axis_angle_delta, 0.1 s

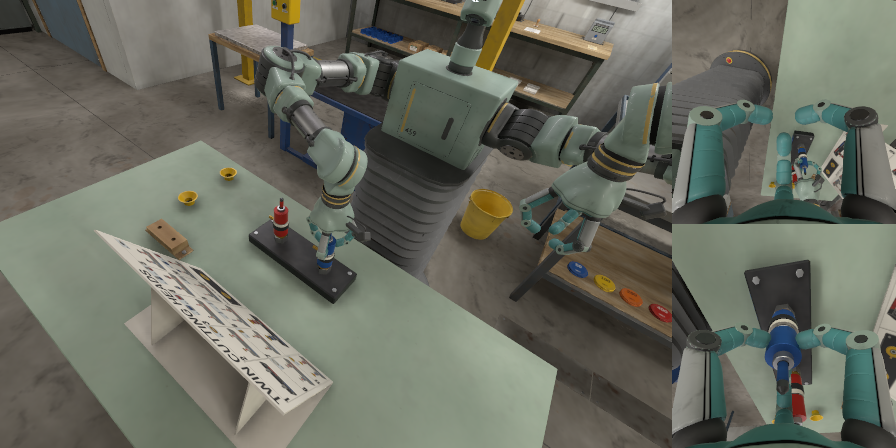R 500 -13 119, 0 -1 -100, 79 -61 0, 29, tips 0 -24 132, 19 11 132, -19 11 132. L 344 350 315, 0 -1 -100, 76 65 -1, 29, tips 0 22 133, 19 -11 132, -20 -11 132. Base. Camera 915 238 685, -61 -35 -71, -60 79 13

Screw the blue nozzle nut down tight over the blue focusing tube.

right position: 0.0 0.1 0.1; rotation: 0.00 0.00 -1.00 33.0; gripper: 1.5; thumb: 0.0 1.6 -0.9; index: -1.9 -1.2 -1.4; middle: 1.9 -1.3 -1.5
left position: 0.0 0.0 0.0; rotation: 0.97 0.23 -0.05 0.1; gripper: 2.9; thumb: 0.0 0.0 0.0; index: 0.0 0.0 0.0; middle: 0.0 0.0 0.0
base: 0.0 0.0 0.0
